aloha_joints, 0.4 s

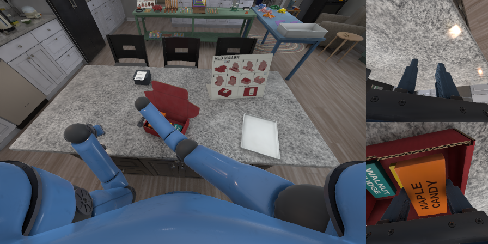R joints -43 46 55 -15 -95 63, 579 177 1096, 25 -11 -96, 37 93 -1, 64. L joints 35 4 135 0 -106 0, 427 460 1177, 45 32 -84, -57 82 0, 34. Torso joints 843. Base. Head 0 55. Camera 103 1 1758, 57 0 -82, 0 -100 0
[0.612, 0.077, 2.351, 0.000, -1.846, 0.000, 0.37, -0.756, 0.809, 0.965, -0.257, -1.656, 1.100, 0.68, 0.843, 0.000, 0.000, 0.000, 0.001, 0.961]

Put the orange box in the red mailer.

[0.613, 0.077, 2.350, 0.001, -1.846, 0.000, 0.37, -0.747, 0.848, 0.715, -0.257, -1.445, 1.145, 0.66, 0.843, 0.000, 0.000, 0.000, 0.002, 0.961]
